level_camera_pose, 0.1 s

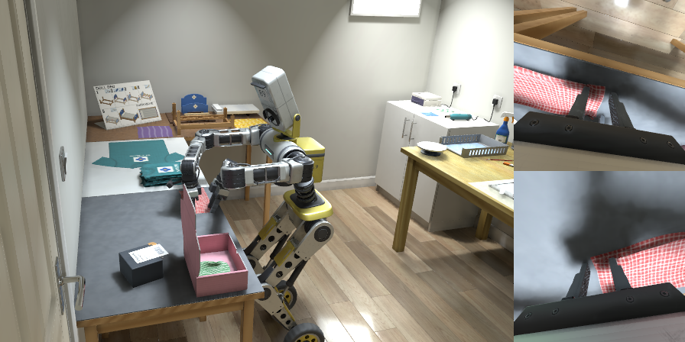R -243 938 1829, 6 100 6, -31 -4 95, 36. L -160 938 1856, -36 93 -8, 31 4 -95, 36. Base. Camera 955, 2 38 93, 100 -4 0
R439735707506600506469496595036 L460735714464593492531504405036 B500500500

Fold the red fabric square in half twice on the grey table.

R439736707506600506469496595036 L460736714464593492531504405036
